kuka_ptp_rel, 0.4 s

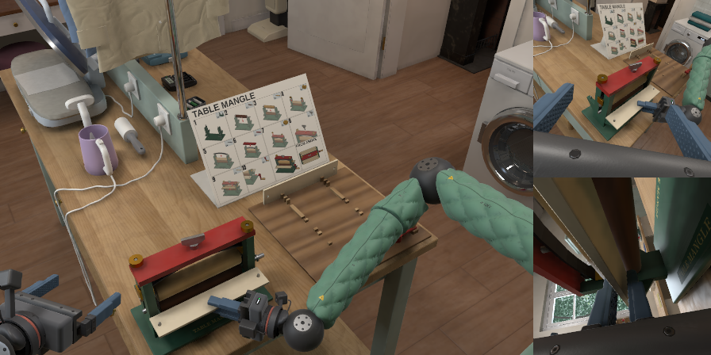R joints 79 19 -108 119 -26 -70 15, 676 216 90, 82 57 0, 0 0 -100, 13. L joints -45 83 62 119 -47 49 -41, 629 471 365, 53 -76 -37, -82 -58 0, 110. Torso joints 686. Base. Camera 1 536 1032, 64 -45 -62, -58 -81 -1

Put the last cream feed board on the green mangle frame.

R: PTP_REL {A1 -0.45, A2 1.95, A3 -0.97, A4 4.50, A5 -1.18, A6 -2.70, A7 -0.87}
L: PTP_REL {A1 0.01, A2 0.01, A3 0.05, A4 0.11, A5 -0.11, A6 -0.03, A7 0.14}
